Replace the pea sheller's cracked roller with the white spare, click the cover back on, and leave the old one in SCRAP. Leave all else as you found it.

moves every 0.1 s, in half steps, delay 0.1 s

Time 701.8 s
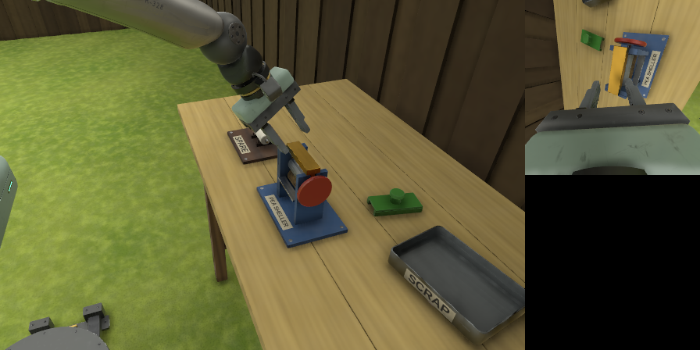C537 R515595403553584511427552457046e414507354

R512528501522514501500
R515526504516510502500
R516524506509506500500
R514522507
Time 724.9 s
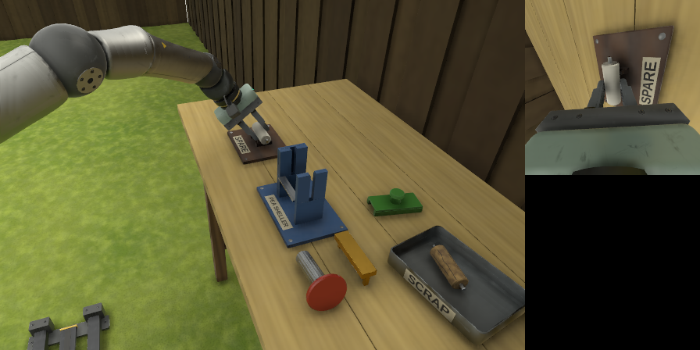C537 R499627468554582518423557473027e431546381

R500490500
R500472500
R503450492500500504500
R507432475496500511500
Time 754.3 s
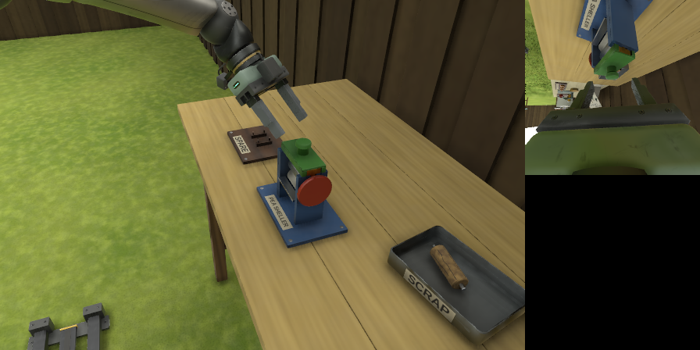C537 R511583407558570458558500581069e410515377

R467450524
R482470514
R493488505
R498498501
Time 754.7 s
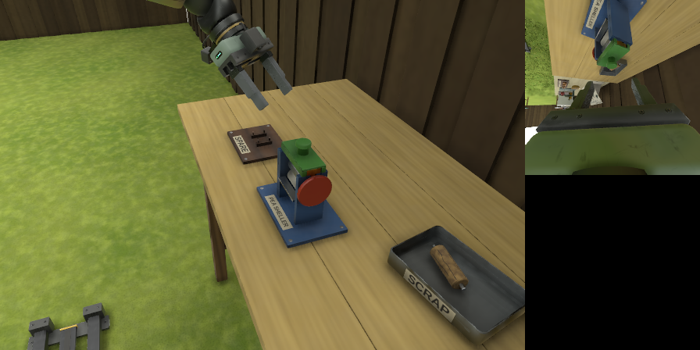C537 R507575410558570458558500581069e407512376

hold
hold
hold
hold
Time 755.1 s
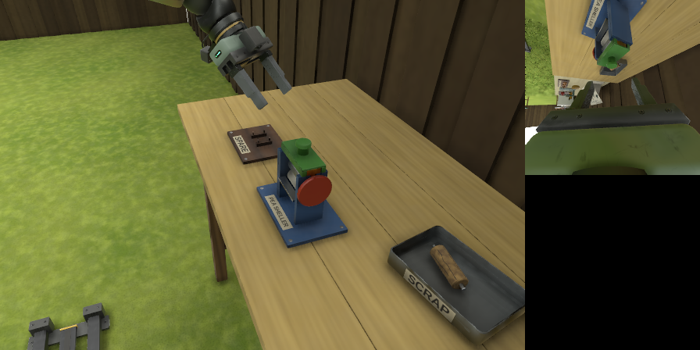C537 R506575410558570458559500581069e407512376

hold
hold
hold
hold
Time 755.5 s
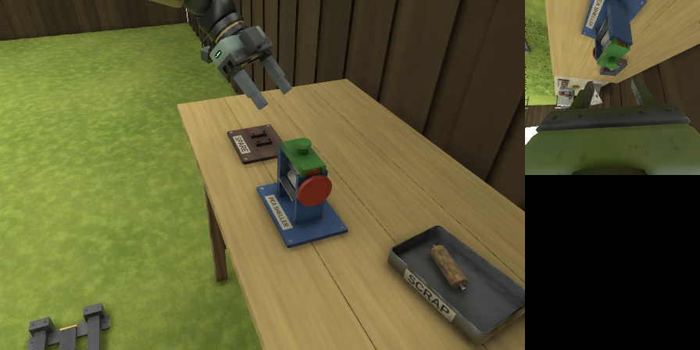C537 R506575410558570458559500581069e407512376

done
